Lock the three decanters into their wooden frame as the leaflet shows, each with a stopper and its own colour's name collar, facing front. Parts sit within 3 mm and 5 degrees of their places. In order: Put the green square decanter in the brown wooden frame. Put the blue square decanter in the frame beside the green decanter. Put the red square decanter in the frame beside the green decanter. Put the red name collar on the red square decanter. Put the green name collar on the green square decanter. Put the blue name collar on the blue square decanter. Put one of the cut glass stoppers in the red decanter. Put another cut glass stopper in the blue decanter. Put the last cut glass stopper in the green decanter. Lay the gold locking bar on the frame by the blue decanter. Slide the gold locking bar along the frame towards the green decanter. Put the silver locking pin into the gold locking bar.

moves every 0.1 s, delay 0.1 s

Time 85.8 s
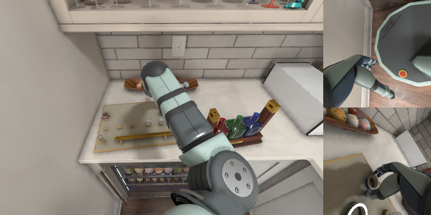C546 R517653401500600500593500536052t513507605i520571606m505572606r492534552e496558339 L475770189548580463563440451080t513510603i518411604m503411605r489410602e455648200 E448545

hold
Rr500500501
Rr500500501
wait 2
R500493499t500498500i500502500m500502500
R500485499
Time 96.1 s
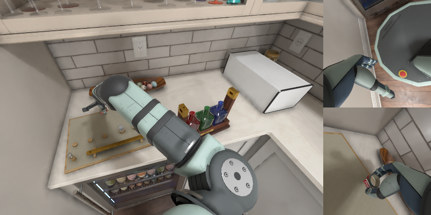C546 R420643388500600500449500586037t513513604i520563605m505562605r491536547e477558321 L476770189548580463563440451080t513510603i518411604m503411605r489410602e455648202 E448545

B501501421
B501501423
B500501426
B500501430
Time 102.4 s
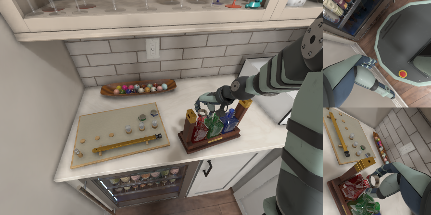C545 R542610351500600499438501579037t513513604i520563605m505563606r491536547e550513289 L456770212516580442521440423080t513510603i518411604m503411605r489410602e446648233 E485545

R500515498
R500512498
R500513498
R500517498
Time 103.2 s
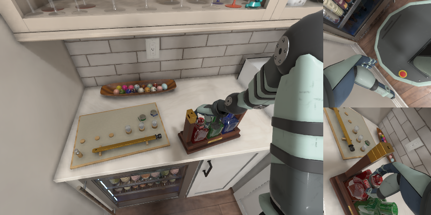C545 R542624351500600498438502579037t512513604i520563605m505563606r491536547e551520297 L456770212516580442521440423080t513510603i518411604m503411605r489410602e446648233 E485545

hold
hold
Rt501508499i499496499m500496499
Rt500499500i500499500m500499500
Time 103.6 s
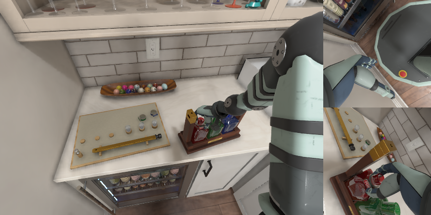C545 R542624351500600498438501579037t512513604i520564605m505563606r491536547e551520297 L456770212516580442521440423080t513510603i518411604m503411605r489410602e446648233 E485545

Ri500501500m500501500
hold
Rt500499500i500501500m500501500
Ri500501500m500501500
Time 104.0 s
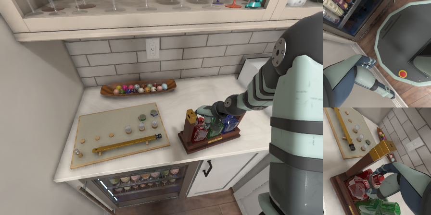C545 R543624351500600498438501579041t512512604i520565605m505565606r491536547e551520297 L456770212516580442521440423080t513510603i518411604m503411605r489410602e446648233 E485545

Rt500497500i500504500m500503500
R499500499t500498500i500503500m500503500
Rr500500501
Rr500499504
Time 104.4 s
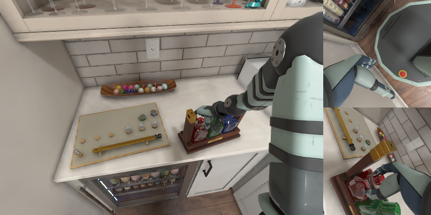C545 R542624351500600498438502579046t512510604i521568605m505568606r491536547e551520298 L456770212516580442521440423080t513510603i518411604m503411605r489410602e446648233 E485545

R500499499t501501500m500501499r500498505
Rm500500499r500498505
Rr500499504
Ri499500500r500500503
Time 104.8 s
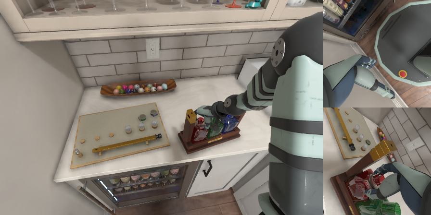C545 R542624351500600498438502579045t513510604i521568605m505568605r492533553e551520298 L456770212516580442521440423080t513510603i518411604m503411605r489410602e446648233 E485545

hold
R500496499t500497500i500503500m500504500
R500491499
R499483499t500497500
R499473499i500501500
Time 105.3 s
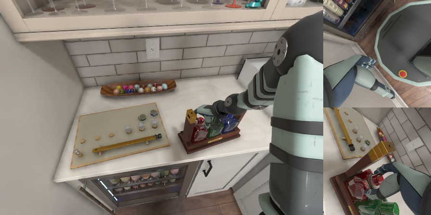C545 R542622351500600498438502579050t513508604i520571605m505571605r491534555e551518295 L456770212516580442521440423080t513510603i518411604m503411605r489410602e446648233 E485545

R497472502e492488485
R493478507
R486487515t500498500i500502500m500502500
R479494525501501500500
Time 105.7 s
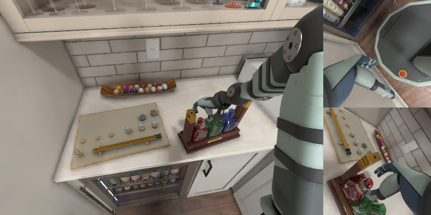C545 R540612354501600498438502579052t513507604i520571606m505572605r491534555e547515292 L456770213516580442521440423080t513510603i518411604m503411605r489410602e446648233 E485545

R472499532501502500500i500502500
R466502534501503501500
R461508528501504501500
R457515518502506501500
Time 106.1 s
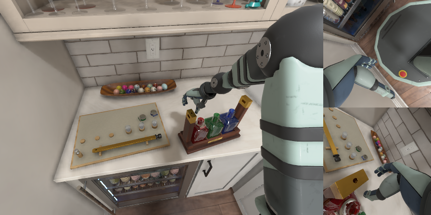C545 R528612367500600499441501581055t512506604i520573606m505574605r491534555e540521297 L456770212516580442521440423080t513510603i518411604m503411605r489410602e446648233 E485545

R455521508502508500500
R454524501501510500500
R455526498501510500500
R455527497501510500500e469519503
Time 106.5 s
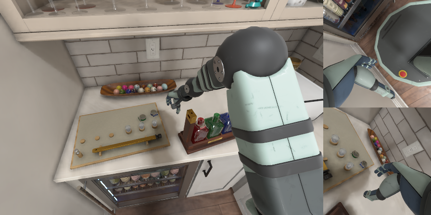C545 R508622371500600500452500588055t512506604i520573606m505574605r491534555e526528299 L456770212516580442521440423080t513510603i518411604m503411605r489410602e446648233 E485545

R455526501500510500500e481521508
R456523508500509500500e486525512
R458519515500507500500e489530515
R461515521500506501500e487535515
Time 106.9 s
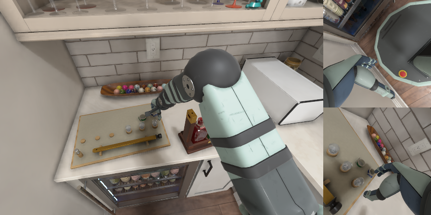C545 R489633373500600499464501593055t512506604i520573606m505574605r491534555e518538304 L456770212516580442521440423080t513510603i518411604m503411605r489410602e446648233 E485545

R467511524500505501500e486536512
R473507523500503500500
R481503518500502500500
R490501512
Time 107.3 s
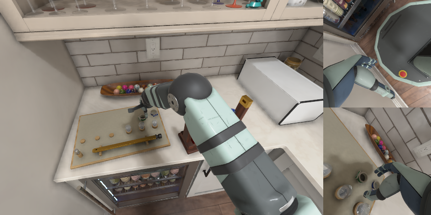C545 R475638383500600498470501595055t512506604i520573606m505574605r491534555e514552308 L456770212516580442521440423080t513510603i518411604m503411605r489410602e446648233 E485545

R496500506
hold
hold
hold
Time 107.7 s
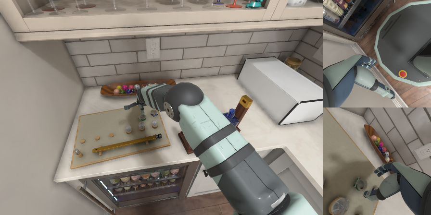C545 R473638386500600499470501595055t512506604i520573606m505574605r491534555e513554309 L456770212516580442521440423080t513510603i518411604m503411605r489410602e446648233 E485545

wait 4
R501499500
hold
hold
hold
R501505499
